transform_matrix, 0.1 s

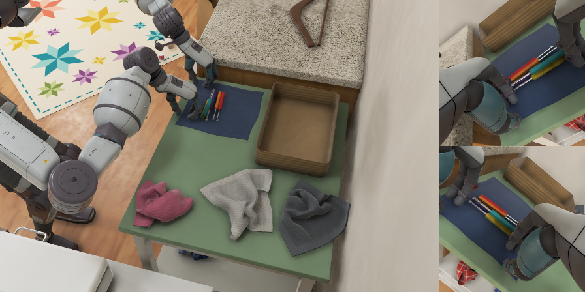R 636 143 31, 0 0 -100, 99 14 0, 20, tips 21 38 153, 30 78 155, 6 78 155. L 648 313 28, -1 0 -100, -100 6 1, 20, tips 22 -38 153, 30 -78 155, 6 -78 155. Camera 1004 -855 1079, -16 63 -76, 97 23 -1
right matrix: -0.142 0.990 0.001 0.636 0.990 0.142 0.004 0.143 0.004 0.002 -1.000 0.031; gripper: 0.020; thumb: 0.021 0.038 0.153; index: 0.030 0.078 0.155; middle: 0.006 0.078 0.155
left matrix: -0.057 -0.998 -0.006 0.648 -0.998 0.057 -0.004 0.313 0.004 0.006 -1.000 0.028; gripper: 0.020; thumb: 0.022 -0.038 0.153; index: 0.030 -0.078 0.155; middle: 0.006 -0.078 0.155

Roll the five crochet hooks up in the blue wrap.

right matrix: -0.142 0.990 0.002 0.637 0.990 0.142 0.004 0.143 0.004 0.002 -1.000 0.027; thumb: 0.022 0.037 0.153; middle: 0.006 0.079 0.155
left matrix: -0.056 -0.998 -0.006 0.649 -0.998 0.056 -0.004 0.313 0.005 0.005 -1.000 0.023; thumb: 0.022 -0.037 0.153; index: 0.030 -0.078 0.154
